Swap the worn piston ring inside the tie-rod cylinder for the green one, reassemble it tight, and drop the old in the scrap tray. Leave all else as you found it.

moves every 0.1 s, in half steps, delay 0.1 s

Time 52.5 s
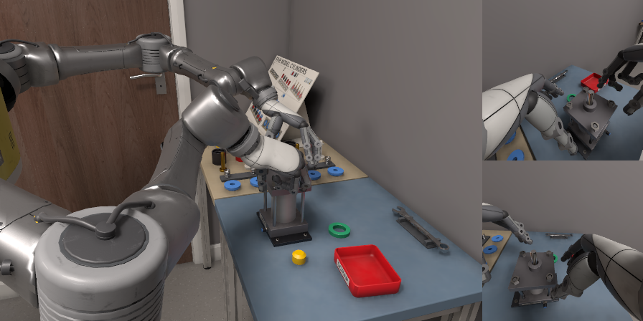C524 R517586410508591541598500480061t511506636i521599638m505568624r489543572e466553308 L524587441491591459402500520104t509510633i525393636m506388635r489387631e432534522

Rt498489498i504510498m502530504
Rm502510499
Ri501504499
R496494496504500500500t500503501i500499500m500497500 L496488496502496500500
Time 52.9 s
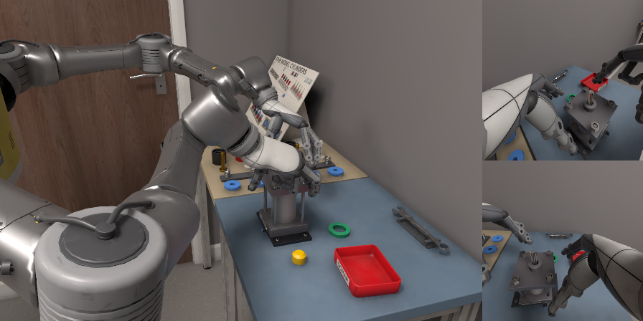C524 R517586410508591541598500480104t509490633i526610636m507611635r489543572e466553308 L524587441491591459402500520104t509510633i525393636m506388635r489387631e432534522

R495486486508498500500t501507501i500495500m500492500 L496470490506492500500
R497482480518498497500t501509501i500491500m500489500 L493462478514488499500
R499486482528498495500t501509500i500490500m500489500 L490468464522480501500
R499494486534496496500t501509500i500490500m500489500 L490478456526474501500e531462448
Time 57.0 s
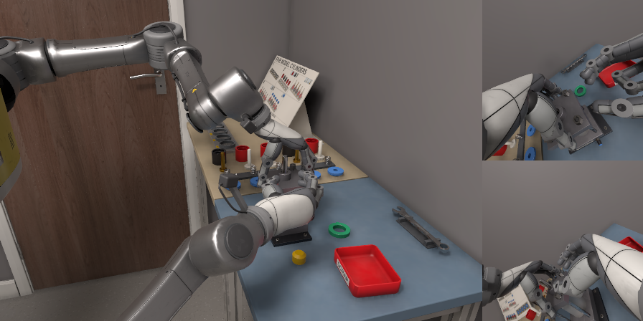C524 R520580403505507600600500495034t514526634i526575635m507576635r489543571e431597294 L521591424500600500403500476092t510504634i524392636m506400635r489399631e447526493

Lt501463499i500515502m500512499r500505500
L498498500500500502500t501464499i499514502m500514499r500504500
Lt500465499i499515502r500504500
L498488500t500465499i499514502r500505500
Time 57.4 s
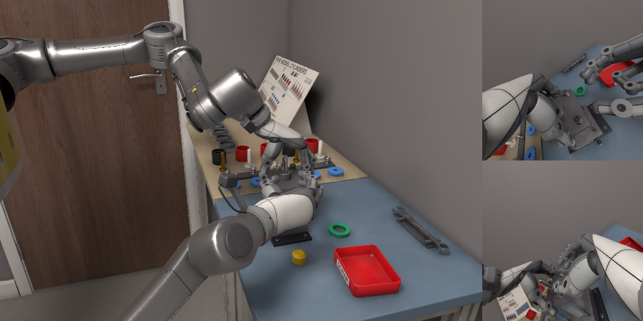C524 R520580403505507600600500495034t514526634i526575635m507576635r489543571e431597294 L521591424500600500403500476086t510501635i524397637m506400635r489400631e447526493

L498476500t500464499
L498464500t500464499r500504500e500476494
L496454500t500464499r500501500
L496436500t500464499
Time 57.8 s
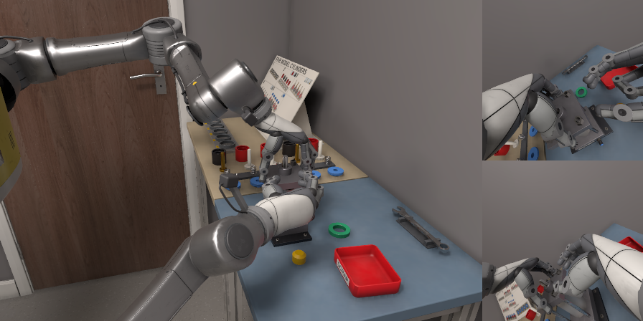C524 R520580404505507600600500495034t514526634i526575635m507576635r489543571e431597294 L521586424499600500403499476086t510501635i524398638m506401635r489400631e447523493

L498426502t500464499i499513502r500502500
L496438502t500464499r500503500
L498450504t500464499
L505454512t500464499
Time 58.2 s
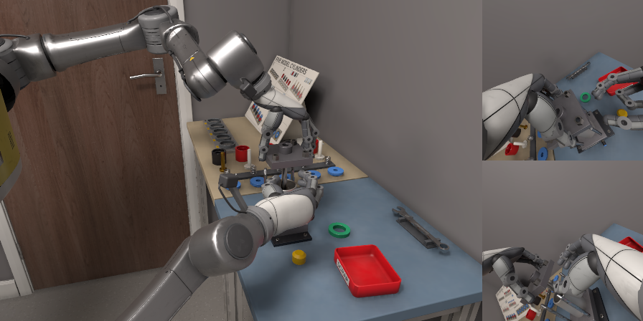C524 R520580403505507600600500495034t514526634i526575635m507576635r489543571e431597294 L521574424499600500403499476086t510501635i525398638m506401635r489400631e446516493

L513448521t500464499r500502500e494474500
L526444543t500464499i499512502e490472508
R496498504 L541444566t500464499e491480514
R499500520 L552460579t500464499e493496516
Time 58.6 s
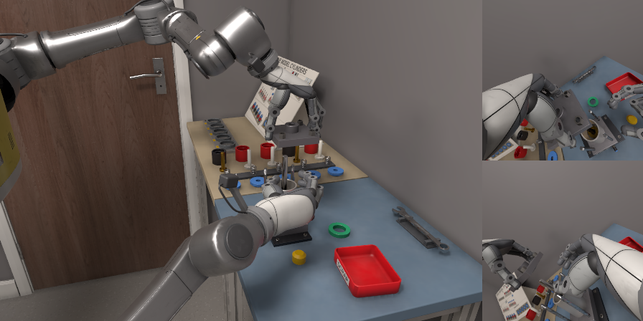C524 R520580403505507600600500495034t514526634i526575635m507576635r489543571e431597294 L526563431499600500403499476086t510501635i524398638m507401635r489400631e444510494

R500502538 L552488579t499464499e497510514
R501500550 L543532568t499464499r500503500e503532512
R499500554 L535570552t499465499e506550510
R499502556 L526592541t499465499e508562508
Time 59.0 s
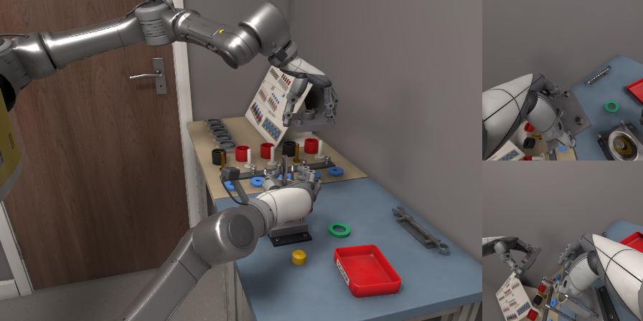C524 R520580412505507600600500495034t514526634i526575635m507576635r489543571e433600300 L537565446499600500403499476086t510501635i524398638m507400635r489400631e443512498

R499502556 L522594533t499465499e508564504
R499500550 L518596533t499465499e508568502
R498500540 L518596533t499465499e508564496
R499498522 L520598531t499465499e508564492
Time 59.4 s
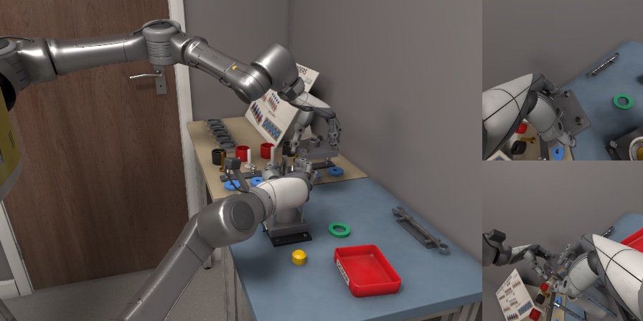C524 R521581423505507600600500495034t514526634i526575635m507576635r489543571e436604311 L543586454499600500403499476086t510501635i524398638m506400635r489400631e444524500

R498498508 L519596529t499465499e505566486
L515588527t499465499e505562484
L511576521t498465499e501558484
L505558512t498465499e501546484
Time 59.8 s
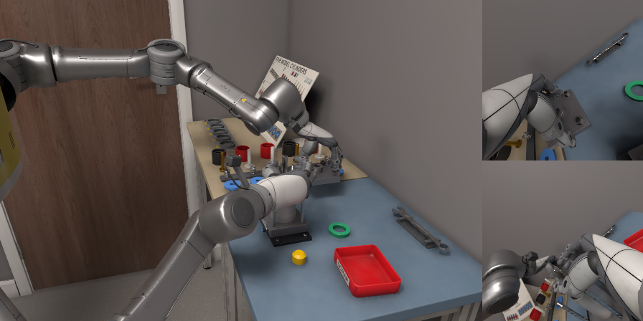C524 R521581425505507600600500495034t514526634i526575635m507576635r489543571e437605313 L547607461499600500403499476086t510501635i524398638m506400635r489400631e445537498

L498544502t498465499e503536484
L496522500t498465499e500520490
Lt498465499e502510492
Lt498465499
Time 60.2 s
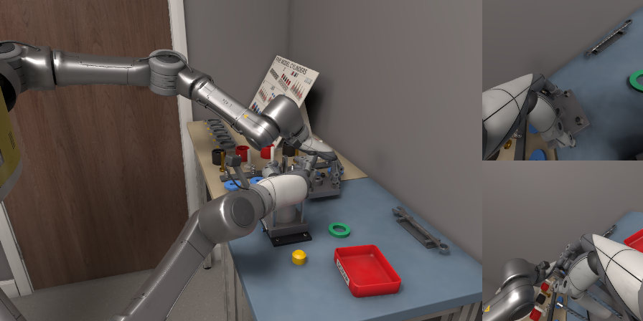C524 R521581425505507600600500495034t514526634i526575635m507576635r489543571e437606313 L548615462499600500403499476086t510501635i524398638m506400635r489400631e445544497

R496498500 Lt498465499i499511502
Lt498465499
Lt498465499
L496494498t498465499r500503501
R498496500 Lt498465499
Lt497465499
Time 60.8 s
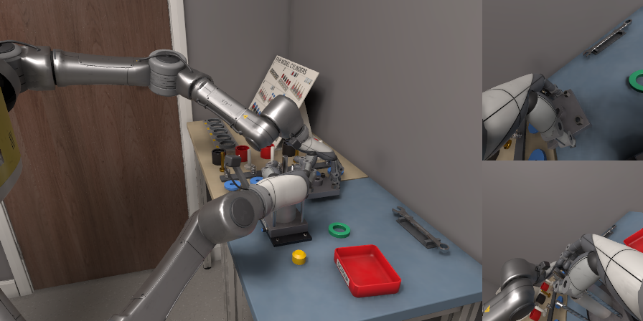C524 R521581425505507600600500495034t514526634i526575635m507576635r489543571e437606313 L548615461499600500403499476086t510501635i524397638m506400636r489400632e445544497

Lt497465499r500505500
R496498500 Lt497465499r500504500
Lt497465499
L498498500t496471500i500508501m500511499
L498504500500500498500t496475500i500506501m500510499
R496498500 L496510500t496478501i500504501m500509500r500503500
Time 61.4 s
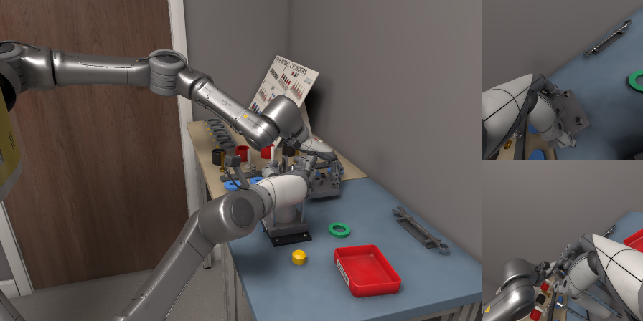C524 R521581424505507600600500495034t514526634i526575635m507576635r489543571e437605313 L548615461499600500403499476086t510501635i524397638m506400636r489400632e445544496

L496510502t495480501i500503501
L496506502500502498500t495481501i500502501m500508500r501502500
Lt495483500i500502500
Lt495484500i500502500
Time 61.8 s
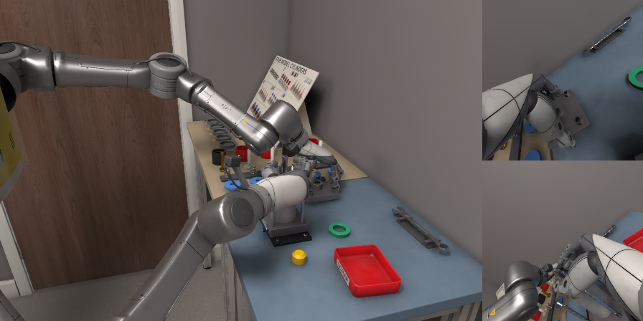C524 R521581424505507600600500495034t514526634i526575635m507576635r489543571e437606313 L548618461500600500403500477087t510501635i525397637m507400636r489400632e445546497

Lt495485500i500501500m500509499
Rt500503500i500497500m500497500 L498498500t497493501m500505500r500501500
Rt501505500i500495500m500495500 Lt500500501i500499500m500501500r499500500
Ri500495500 Lm500499500r500499500
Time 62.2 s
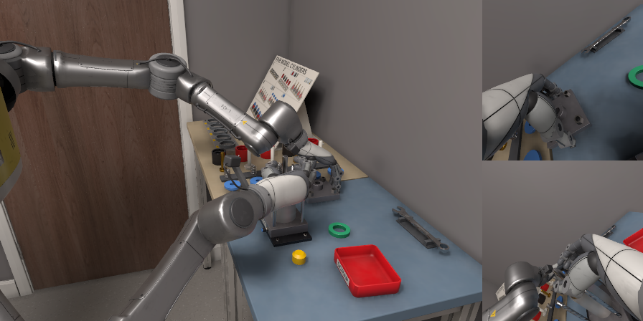C524 R521581424505507600600500495033t515526634i526575635m507575635r489543571e437606313 L548618461501600500403501477087t510501634i525397637m507399636r490399631e445546497

Rt501504500i500495500m500495500 Lt500500501i500499500
Rt501503500i500495500m500495500 Li500499500m500499500r500499500
Rt500503500i500495500m500495500 Lt500501500m500499500r500498500
Rt501503500i500495500m500495500 Lt500503499m500494500r500495500
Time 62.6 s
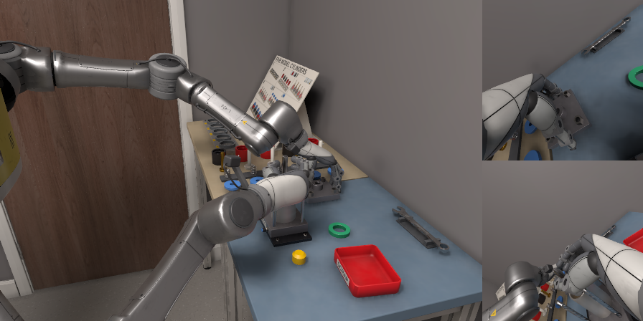C524 R521581424505507600600500495021t515531634i526568635m507569635r489543571e437606313 L548618461501600500403501477091t510504635i525395637m507398636r490398631e445546496

Rt501504500i500495500m500495500 Lt499505499i500496499m500491500r500491500
Ri500495500m500495500 Lt499506498i500495498m500491499r500491500
Rt501504500i500495500m500495500 Lt500504499i500494498r499494500
Rt501504500i500494500m500495500
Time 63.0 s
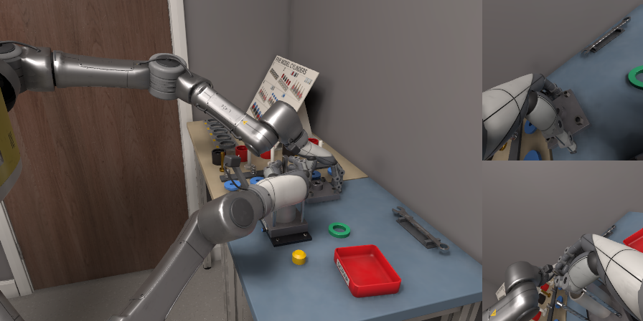C524 R521581424505507600600500495011t516535634i526562636m507563635r489543571e437606313 L548618461501600500403501477102t509509633i525392636m507389636r489389632e445546496

Rt500502499i500498499m500499499
Rt501509497i499496498m499496497r500500498
Rt502516495i498494497m499494496r500500497 Li500495499
Rt502517495i498492497m499493497r500500497
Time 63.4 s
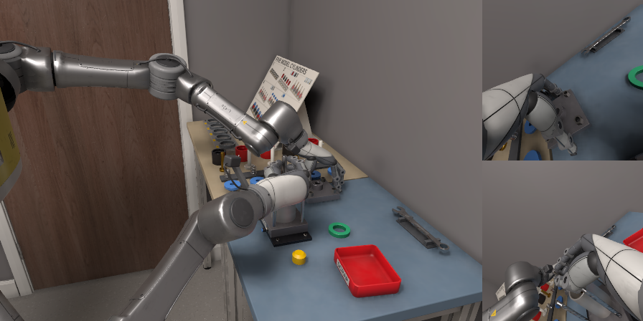C524 R521581424505507600600500495009t516536634i526560636m507561635r489543571e437606313 L548618461501600500403501477104t509510633i525392636m507387635r488387632e445546496

Rt501516495m500492497r500500497
R498490500t501516495i498491497r500500497 L496484502
R498478500t501516495r500500497 L496460502
R496456502t501516495r500500497 L478444507494502500500
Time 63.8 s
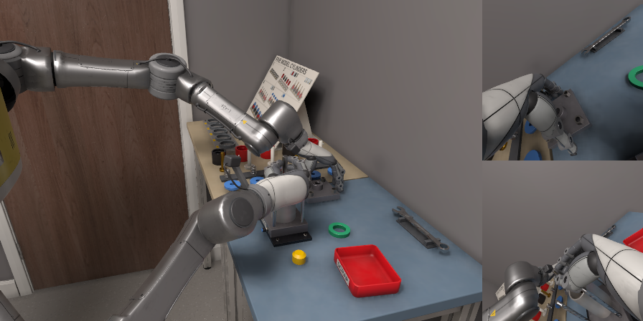C524 R521581424506507600600500494007t516537634i526560635m507560635r489544567e437605313 L548617461501600500403501477104t509510633i525388635m507387635r488387632e445546497

R496436502t501516495r500501497e532466490 L449440519482508499500e468462582
R496424502500500500500t501516495r500501497e537456488 L424450534472514497500e446470613
R496422502t501516495r500501497e538454490 L412464540468516500500e432484618
R496422502t501516495r500501498e538456492 L408474539466516500500e423494610
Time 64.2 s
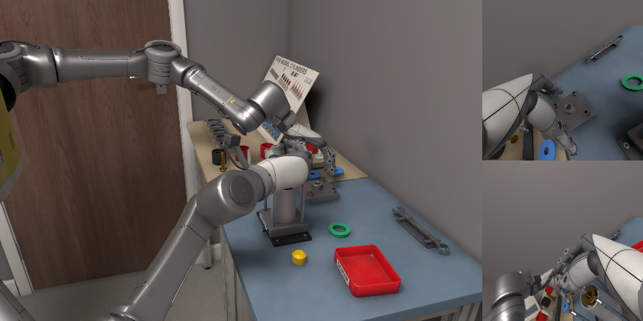C524 R521569424506507600600500494007t516537634i525560636m507560635r489544563e442599311 L539606464502599489402500482104t509510633i525388635m507387635r488387632e438538513

R498422500t501516495e538454494 L408476537464518500500
R494430502t501516495r500502499e532460498 L408476537464518500500
R488442509t501516495e526468505 L408476537464518500500
R479462519t501516494 L408478537464518502500
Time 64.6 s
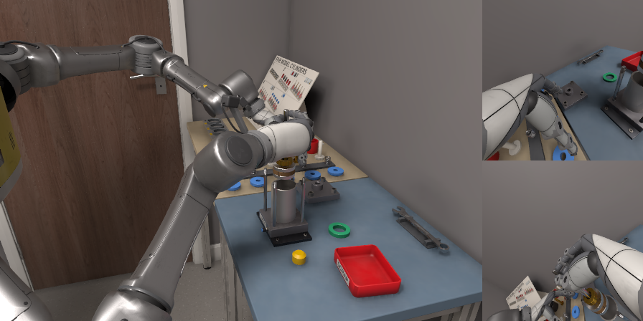C524 R520554425505507600600500495007t516537634i525560636m507560635r489546561e450590309 L520600471501594465400499495104t509510633i525388635m507387635r488387632e420537536

R468480532t501516494 L410478537466518502500
R454494544t501516495 L421482532470514500500
R439498559t501516495 L437486523476512499500
R431510568t501516495e495542566 L461490514484508501500
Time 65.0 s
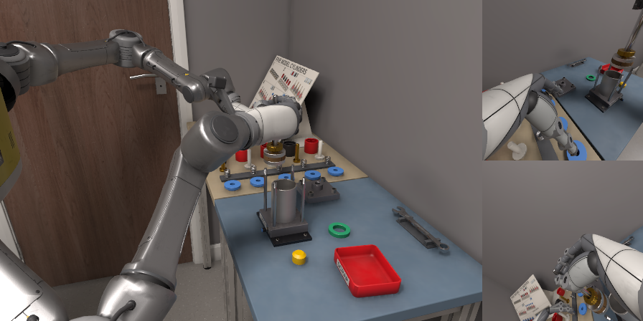C524 R514549431505507600600500494007t516537634i525560636m507560635r489547560e452591315 L502596478496583444400500507104t509510633i525388635m507387635r488387632e402533549

R429528568t501516495i499492497e483550567 L482496505
R437548561t501516495e467560562
R446568549t501517495e452566550 L498498496
R460578536t501517494e444562533
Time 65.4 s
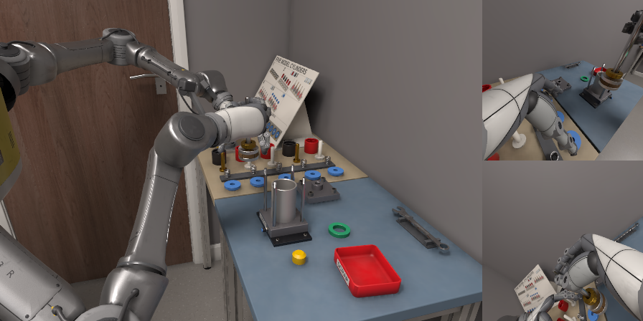C524 R500555446506507600600500494007t516537634i526560635m507560635r489547560e448602329 L497595480494579439401500510104t509510633i525388635m507387635r488387632e398532552

R473578521t501517494e443554519
R487580511t501516494e444546509
R494582502t501516494e446540503
R498568498t501516494e454530500
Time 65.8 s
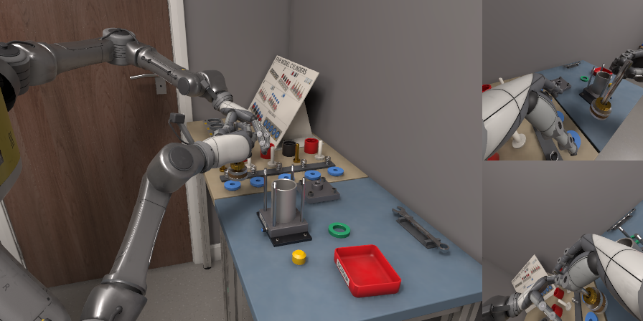C524 R494573452506507600600500494007t516537634i526560636m507560635r489547560e436614334 L497595480494579439401500510104t509510633i525388635m507387635r488387632e398532552

R498550496t501516495e468522500
R498528496t501516495
Rt501516495
Rt501517494
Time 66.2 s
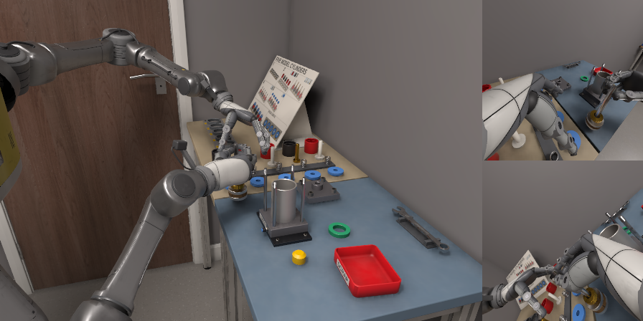C524 R494585452505507600600500495007t516537634i526560635m507560635r489547560e428620334 L497595480494579439401500510104t509510633i525388635m507387635r488387632e398533552

Rt501517494
Rt501517494
Rt501516495
Rt501516495
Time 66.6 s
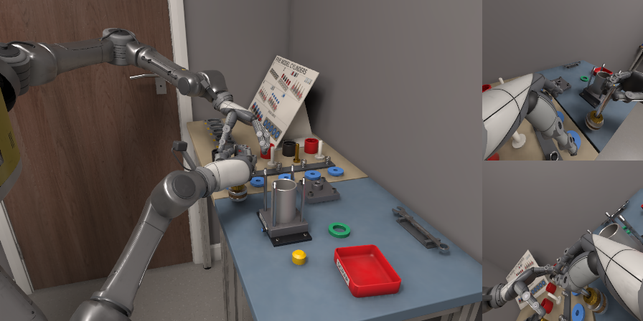C524 R494585452505507600600500495007t516537634i526560635m507560635r489547560e428620334 L497595480494579439401500510104t509510633i525388635m507387635r488387632e398533552

R500498496t501516495 L498498496
Rt501517494 L498498494
Rt501517494
Rt501517494
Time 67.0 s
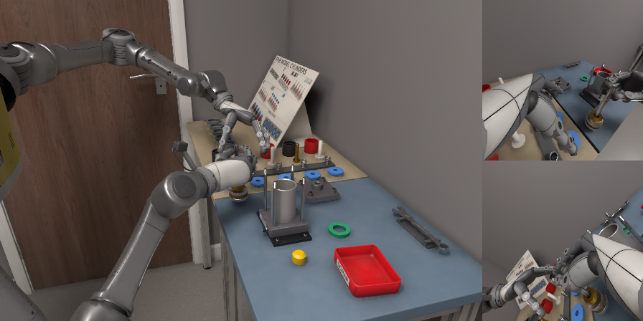C524 R494585451505507600600500495007t516537634i526560635m507560635r489547560e428620334 L497595480494579439401500510104t509510633i525388635m507387635r488387632e398533552

Rt501516494
Rt501516495
Rt501516495 Li499500500m499507500r500501500
Rt501516495 Li496500500m498535494r499522500
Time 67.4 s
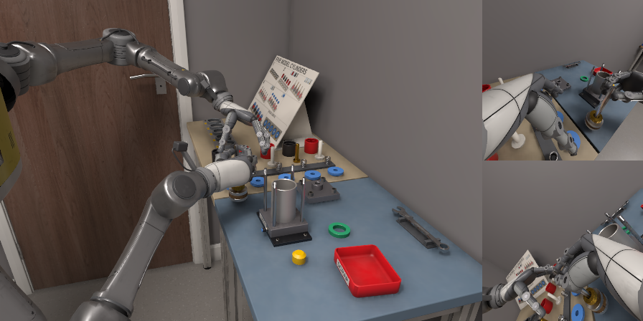C524 R494585451505507600600500495007t516537634i526560635m507560635r489547560e428620333 L497595480494579439401500510104t509510633i525388635m507387635r488387632e398533552

Rt501517494 Li493500500m499559470r499556484
Rt501517494 Li493500500m501555451r500564457
Rt501517494 Lm502530457r502545442
Rt501516495 Lm501509476r502516456
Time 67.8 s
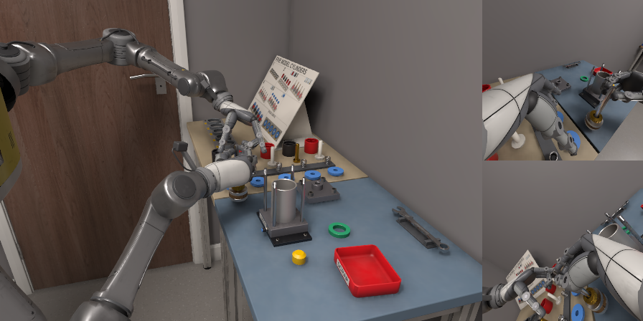C524 R494585451505507600600500495007t516537634i526560635m507560635r489547560e428620333 L497595480494579439401500510075t509510633i517387634m506450597r488450604e398533552

Rt501516495 Lm500502492
Rt501516495 Lm500501495r500500494
Rt501516494 L500498496500502500500t501496501i500502501m500500496
R498504494t501517494 L502502492500508500500t501493501i500505501
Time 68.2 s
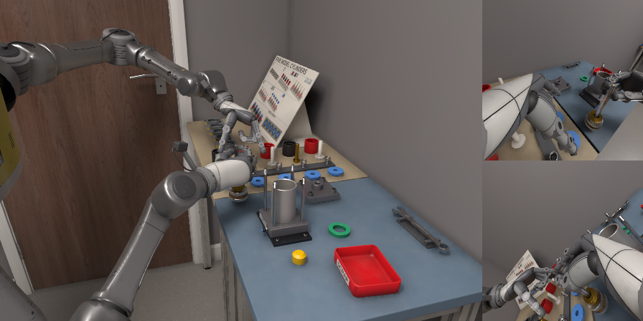C524 R494585451505507600600500495007t516537634i526560635m507560635r489547560e428620334 L497595480494579439401500511072t509510633i516389635m506453582r489457572e398533552

R496510492t501517494 L505508486500516500500t502490501i500509501
R498514492t501516495 L509512476500526500500t502490500i500510500
R498512494t501516495 L511514471500532500500t502490500i500510500
R498508496t501516495 L510514467500534500500t502491500i500509500
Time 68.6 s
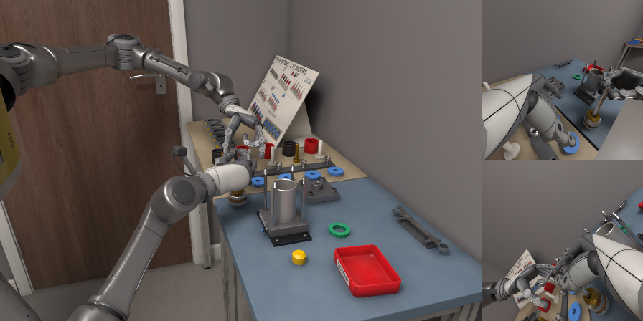C524 R494588451505507600600500494007t516537634i526560635m507560635r489547560e426620333 L498597476485579440403500525055t511498634i517400636m506453580r489457571e402537549

Rt501516494 L510516467502536500500t502490500i500510500
Rt501517494 L512514467502536500500t502490500i500510500
Rt501517494 L512516467500536500500t501496500i500504500e556534451
Rt501516495 L510516467500536500500t500496500i500504500m500500499e561526445
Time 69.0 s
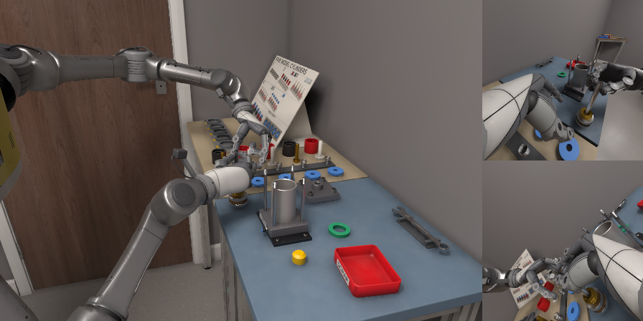C524 R494589450506507600600500494007t516537634i526560635m507560635r489547560e425621333 L501601470469579446413500550038t512487634i517412636m506453580r489457571e412546542

Rt501516495 L510516467500536500500t500502500i500501500m501500500
Rt501516495 L510516467502534500500t500498500i499504500
Rt501516494 L510516465502534500500m500500501
Rt501516494 L502516464500534500500
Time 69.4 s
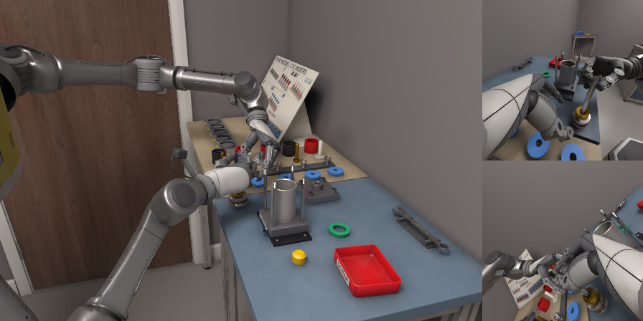C524 R494589450506507600600500494007t516537634i526560635m507560635r489547560e425621333 L503605464456579456429500571035t513486634i516415636m507453580r489457571e424552530

Rt501516494 L494518460500532500500t500497500
Rt501516495 L480518463502522500500i501504499
Rt501516495 L468516468502510500500t500492499i501510498m500500497r500500498
Rt501516495 L463514474500504498500t500499500i500499500m500499500r501500500
